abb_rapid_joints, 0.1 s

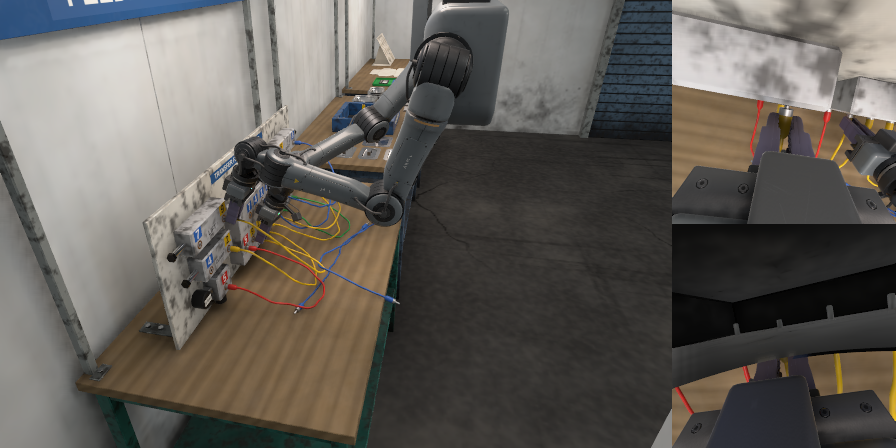R joints 37 -5 -55 49 -22 -51 77, 565 79 109, 38 16 -91, 0 -99 -17, 14. L joints 14 -1 4 100 -17 -92 12, 564 250 279, 37 0 -93, 1 -100 0, 14. Torso joints 689. Base. Camera 34 1247 871, 20 -85 -49, -97 -22 -2
T_ROB_R: MoveAbsJ [36.6,-4.7,-54.8,48.8,-22.2,-50.9,77.3], vmax, fine, tool0;
T_ROB_R: g_MoveTo 13.8;
T_ROB_L: MoveAbsJ [13.7,-0.9,4.4,100.0,-16.7,-91.6,12.5], vmax, fine, tool0;
T_ROB_L: g_MoveTo 14.1;
Set_torso [689.0];
Set_base [0.0,0.0,0.0];

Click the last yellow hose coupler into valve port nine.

T_ROB_R: MoveAbsJ [38.8,-5.6,-54.6,45.6,-20.4,-48.6,76.3], vmax, fine, tool0;
T_ROB_R: g_MoveTo 0.4;
T_ROB_L: MoveAbsJ [15.6,-0.4,3.9,98.0,-16.6,-89.5,12.5], vmax, fine, tool0;
T_ROB_L: g_MoveTo 0.0;
Set_base [0.1,0.0,0.0];
